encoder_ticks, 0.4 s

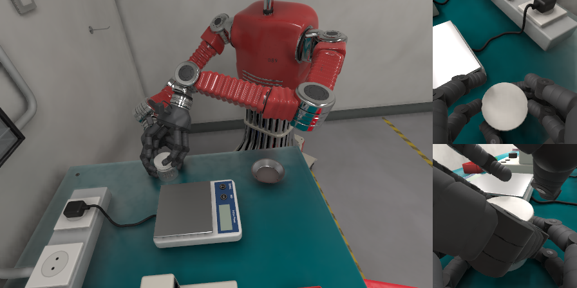R joints 67 15 -41 79 81 -45 52, 736 68 27, 41 87 -27, 90 -43 0, 50, tips 19 -33 146, 18 33 146, -18 34 146, -18 -33 146. L joints 102 20 -78 92 -141 90 -14, 745 74 79, 73 13 -67, 18 -98 0, 43, tips 18 30 146, 18 -29 146, -18 -33 147, -18 33 147. Torso joints 189. Camera 959 507 525, -53 -52 -67, -66 75 -7
2812,2215,1585,2944,2968,1538,2644,50,19,-33,146,18,33,146,-18,34,146,-18,-33,146,3210,2277,1158,3090,440,3075,1889,43,18,30,146,18,-29,146,-18,-33,147,-18,33,147,189

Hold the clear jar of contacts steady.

2811,2215,1586,2942,2971,1539,2641,35,18,-9,138,18,-1,134,-18,-1,134,-18,1,134,3195,2366,1178,3146,510,2911,1711,44,18,30,146,18,-30,146,-18,5,133,-18,-6,133,189
